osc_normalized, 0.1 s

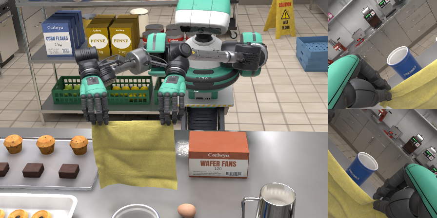R 704 -300 280, 33 11 -94, 88 33 35, 0, tips 16 40 125, 23 52 126, 4 50 126, -13 47 122, -28 49 110. L 702 -115 281, 36 -5 -93, -92 12 -36, 0, tips 15 -40 126, 21 -52 126, 4 -50 126, -13 -47 122, -28 -49 109. Camera 1702 -12 872, -87 -9 -48, -8 100 -4

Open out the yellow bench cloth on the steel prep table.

[0.000, 0.000, 0.000, 0.000, 0.000, 0.000, 1.00, 0.000, 0.000, 0.000, 0.000, 0.000, 0.000, 0.000, 0.000, 0.000, 0.000, 0.000, 0.000, 0.000, 0.000, 0.000, 0.000, 0.000, 0.000, 0.000, 0.000, 0.000, 1.00, 0.000, 0.000, 0.000, 0.000, 0.000, 0.000, 0.000, 0.000, 0.000, 0.000, 0.000, 0.000, 0.000, 0.000, 0.000]
